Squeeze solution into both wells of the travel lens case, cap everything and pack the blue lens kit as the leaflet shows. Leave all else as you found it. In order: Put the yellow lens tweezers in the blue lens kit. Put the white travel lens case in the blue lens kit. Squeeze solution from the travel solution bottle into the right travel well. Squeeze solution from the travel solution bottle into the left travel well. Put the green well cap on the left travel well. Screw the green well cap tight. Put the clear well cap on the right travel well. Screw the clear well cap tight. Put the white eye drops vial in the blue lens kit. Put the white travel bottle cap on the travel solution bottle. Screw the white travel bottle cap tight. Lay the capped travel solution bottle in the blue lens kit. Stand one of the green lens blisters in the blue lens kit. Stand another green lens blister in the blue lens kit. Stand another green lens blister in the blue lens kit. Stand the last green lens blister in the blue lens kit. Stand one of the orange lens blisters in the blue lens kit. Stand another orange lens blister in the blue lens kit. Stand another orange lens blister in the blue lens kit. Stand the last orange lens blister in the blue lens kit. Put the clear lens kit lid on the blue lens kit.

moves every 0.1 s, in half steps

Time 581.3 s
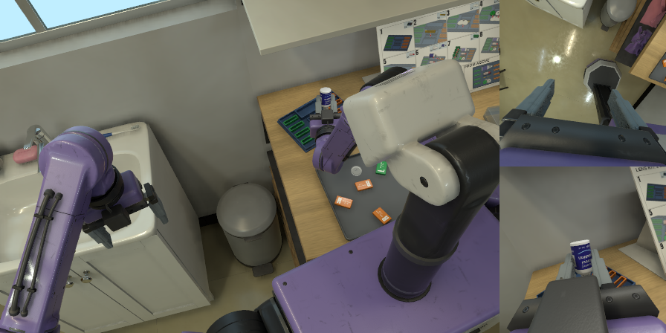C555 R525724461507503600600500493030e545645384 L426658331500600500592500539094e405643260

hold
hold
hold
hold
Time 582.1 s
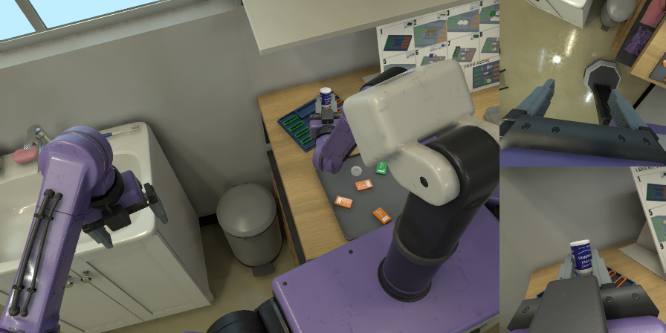C555 R525724461507503600600500493030e545645384 L426658331500600500592500539094e405643260

hold
hold
hold
hold
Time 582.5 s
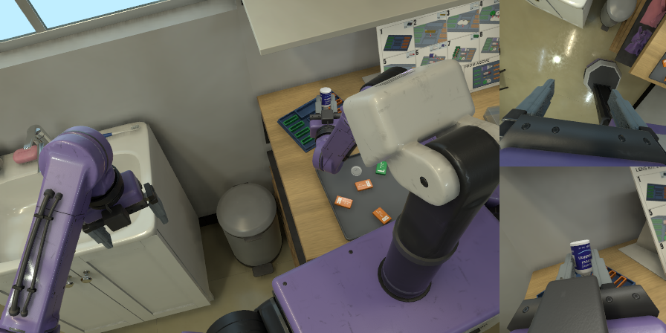C555 R525724461507503600600500493030e545645384 L426658331500600500592500539094e405643260

hold
hold
hold
hold
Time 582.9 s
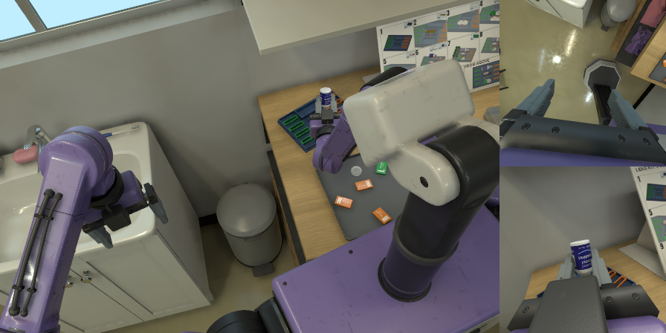C555 R525724461507503600600500493030e545645384 L426658331500600500592500539094e405643260

hold
hold
hold
hold
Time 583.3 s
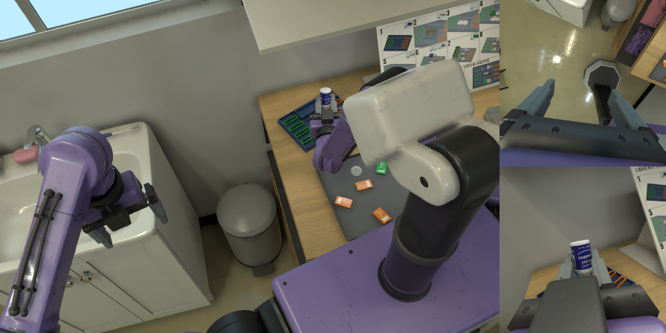C555 R525724461507503600600500493030e545645384 L426658331500600500592500539094e405643260

hold
hold
hold
hold
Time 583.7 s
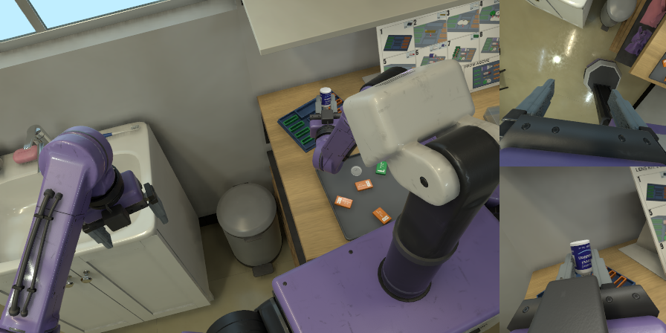C555 R525724461507503600600500493030e545645384 L426658331500600500592500539094e405643260

hold
hold
hold
hold
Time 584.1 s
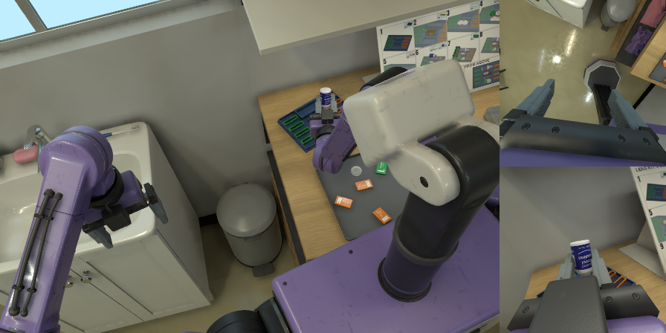C555 R525724461507503600600500493030e545645384 L426658331500600500592500539094e405643260

hold
hold
hold
hold
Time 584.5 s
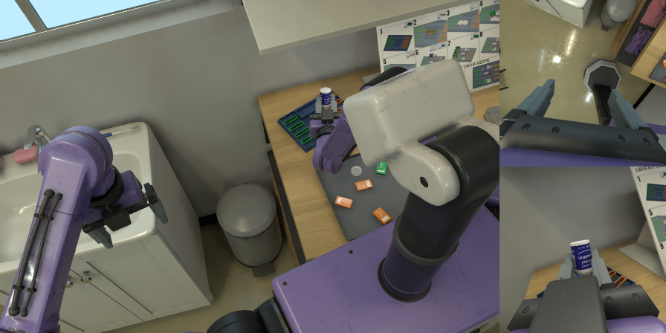C555 R525724461507503600600500493030e545645384 L426658331500600500592500539094e405643260

hold
hold
hold
hold
